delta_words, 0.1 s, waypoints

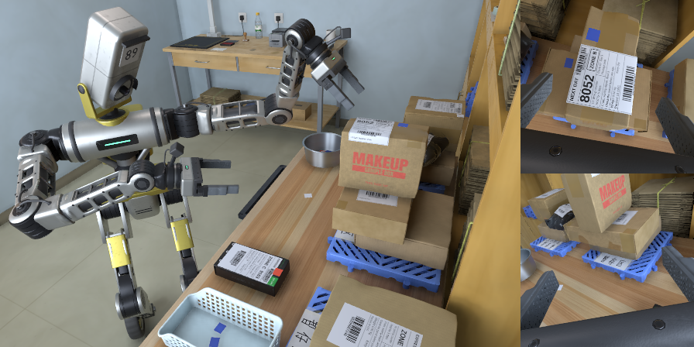R -109 487 764, 95 21 22, 22 0 -97, 110. L 220 349 899, 64 71 -30, -42 0 -91, 110. Camera 783, -4 54 84, 100 7 0

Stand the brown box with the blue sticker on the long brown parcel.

done
